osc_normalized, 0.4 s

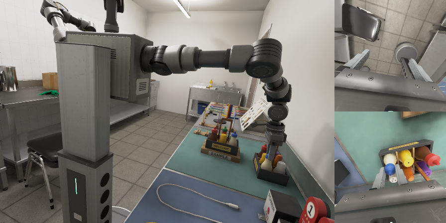R 179 -782 115, 0 -8 -100, 100 -2 0, 27. L 416 478 387, 0 0 -100, 0 -100 0, 110. Base. Camera -633 -534 462, 92 30 -27, 34 -93 10

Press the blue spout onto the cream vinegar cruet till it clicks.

[0.001, -0.001, -0.061, 0.000, 0.000, 0.000, 1.00, 0.000, 0.000, 0.000, 0.000, 0.000, 0.000, -1.00, 0.000, 0.000, 0.000]
